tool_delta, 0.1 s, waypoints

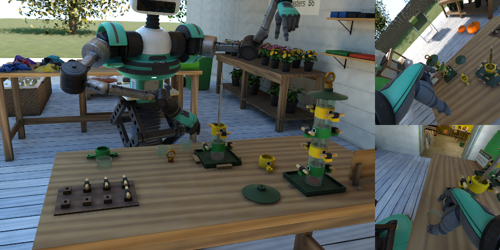R 14 467 1343, 0 90 44, 100 0 0, 49, tips 15 3 124, 15 90 126, 7 44 74, -10 40 66, -21 40 59. L 368 66 1342, 0 100 -1, -7 1 100, 72, tips 15 12 123, 15 -106 124, 6 -43 74, -10 -40 66, -21 -39 60. Base. Camera 546, 1 31 95, 100 -3 0

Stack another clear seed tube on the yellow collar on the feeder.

R492497519500499500501t500500500i500499500m500500500r500500500l500500499 L500500500499500500499t500500500i500500500m500500500r500500500l500500500 B500500500
